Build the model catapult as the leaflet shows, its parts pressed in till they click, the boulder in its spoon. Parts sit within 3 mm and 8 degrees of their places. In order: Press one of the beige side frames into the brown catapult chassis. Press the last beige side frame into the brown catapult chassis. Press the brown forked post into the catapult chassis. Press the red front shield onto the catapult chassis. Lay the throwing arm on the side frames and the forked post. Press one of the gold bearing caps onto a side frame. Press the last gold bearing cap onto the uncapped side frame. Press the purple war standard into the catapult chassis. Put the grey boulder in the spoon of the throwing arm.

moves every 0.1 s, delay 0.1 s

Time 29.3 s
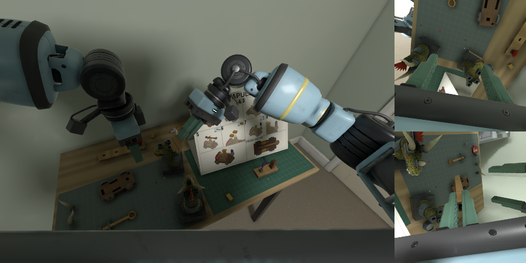C547 R489590328438570464438429467007e588566302 L457592322500600500451500587072e393513293

B511519572
B511519572
L500500499 B510519568
B509517561
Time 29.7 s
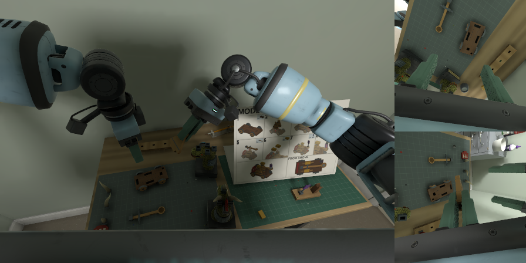C547 R489590328438570464438429467007e588566302 L457592322500600500451500587072e393514293

B508514552
B507510540
B504507527
B502503513
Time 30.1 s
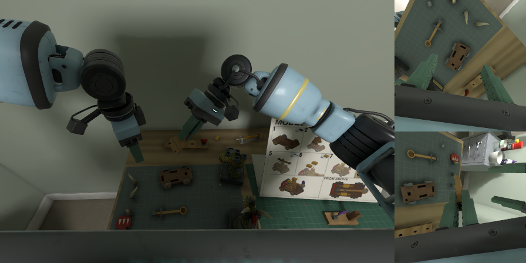C547 R489590328438570464438429467007e587566304 L457592322501600500451500587072e392514292

hold
hold
hold
hold
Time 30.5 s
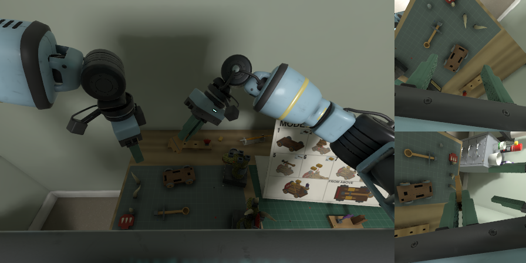C547 R489590328438570464438429467007e585566305 L457592322500600500451500587072e390514291

hold
L504496498500496500500
L511491496500491500500
L519484494500485500500
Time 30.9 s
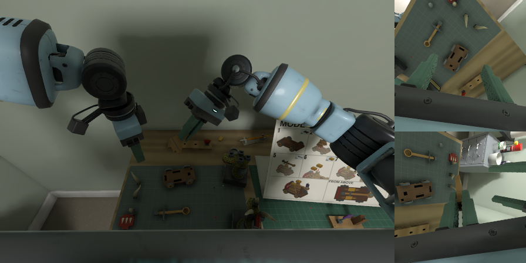C547 R489590328438570464438429467007e586566305 L458590321500600500447500585072e391513291

R500501500500501500500 L524479491500480500500
R499503502501505498500 L523476490500478500500e519479500
R497507504502510496500 L519476490500478500500
R495512506503517493500 L509478493500483500500
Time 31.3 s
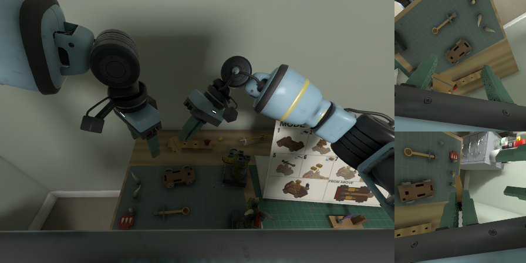C547 R488591328438572468435430470007e586566305 L468581318500600500425500566072e398506292

R493518508503524490500 L497482496500490500500
R492521511503529488500 L487485501500500500500
R492523511502533486500 L483487504500509500500
R492524511500535485500 L482490508500517500500e486503493
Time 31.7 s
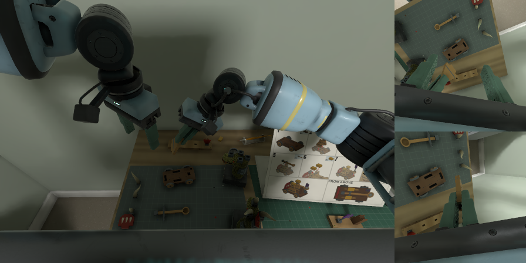C547 R486599332444582495418443496007e587564305 L466573317500600500419500559072e397502289

R493524510498536485500 L484492510500522500500e488505495
R494525509496536486500 L486495509499522500500e490506497
R494523509494536486500 L489495508500519500500e492506498
R494524507491536487500 L492497506500514501500e493512502
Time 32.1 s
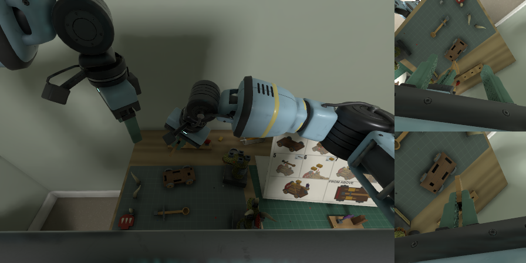C547 R483610336467593516418464543007e577560308 L459570320501600500441501581072e392504286

R494523505490536488500 L494497504500510500500e493516504
R494523504489535490500 L497499503500505500500e495511502
R494525503488533492500
R494521503490529494500
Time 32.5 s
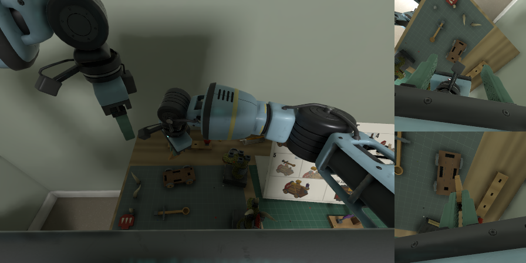C547 R480620339492599511449486585007e560562310 L457569322500600500451500587072e389510288

R495525500491524495500
R496527501494516498500
R497529501497509499500
R499526501
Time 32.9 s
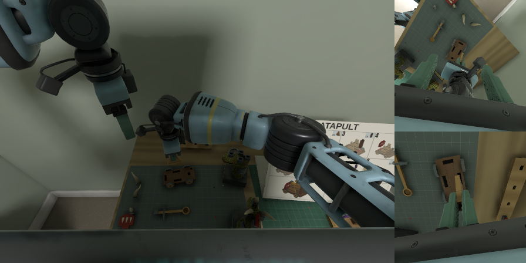C547 R478632340500600500477500597007e548567307 L457569322500600500451500587072e389510288

R500519500
R500510500
hold
hold
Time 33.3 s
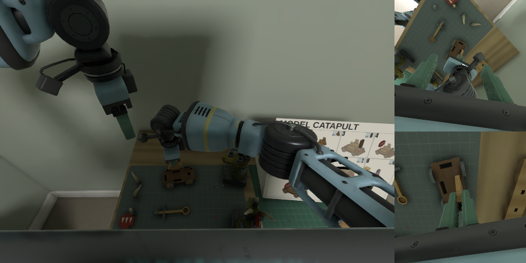C547 R478639340500600500479500598007e545571305 L457569322500600500451500587072e389510288

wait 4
R501500500
hold
hold
hold
R499505500499501501500
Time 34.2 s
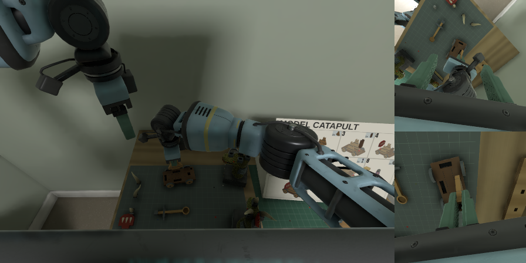C547 R478639340500600500479500598007e546571305 L457569322500600500451500587072e389510288

R499509499
R500510499
R501509500500500501500
R502508500
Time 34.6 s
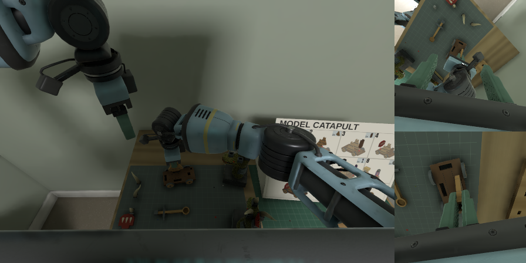C547 R478642340500600500479500598007e545572305 L457569322500600500451500587072e389510288

R503506500
R501506500
R500507500
R500507500
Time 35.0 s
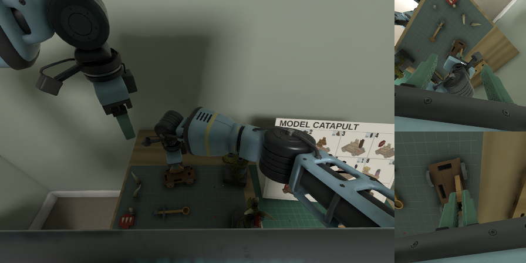C547 R479645340499600499479500598007e546574304 L457569322500600500451500587072e389510288

R500507500
R500510500
R501512500
R501513500
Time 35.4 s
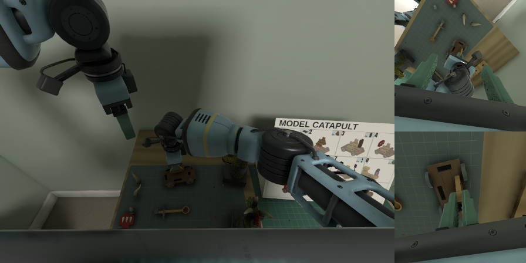C547 R478646340499600500479500598007e544574304 L457569323500600500451500587072e389510289

R501512500
R501507500
R501503500
R501502500
